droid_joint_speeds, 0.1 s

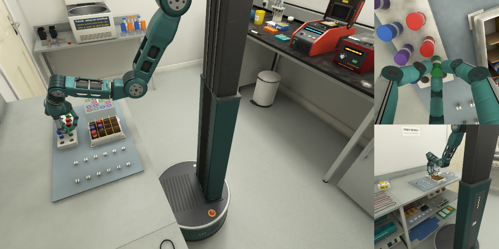R joints -3 24 83 -27 -76 -138, 564 -20 72, 0 0 -100, -77 64 0, 15, tips 0 -16 153, 14 8 153, -13 8 154. Torso joints 775. Base. Camera 238 793 705, -19 -73 -65, -97 25 0

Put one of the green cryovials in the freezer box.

[0.00, 0.00, 0.06, 0.01, -0.05, -0.03, 1.00, 0.000, 0.019, -0.012, -0.032, -0.021, -0.013, 0.032, -0.021, -0.022, 0.000, 0.000, 0.000, 0.00]
